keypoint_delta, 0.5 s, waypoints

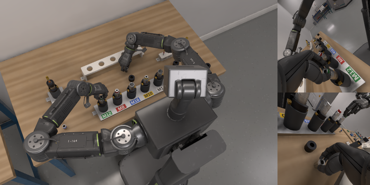R -14 1249 800, 0 100 0, -52 0 -86, 14, tips 13 26 104, 20 52 105, 5 52 105, -8 33 49, -18 33 44. L -134 1125 542, 0 100 4, -88 1 -48, 12, tips 12 -23 104, 20 -46 105, 5 -49 105, -8 -36 47, -18 -35 43. Base. Camera 1284, 4 89 45, 100 -5 0

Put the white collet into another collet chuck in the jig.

R500501500493500489507499512t501512497i499494498m500495498r500501499l500501499 L500503500511499506489500494t500487497i499504499m500509496r500500500l500500500 B500500500
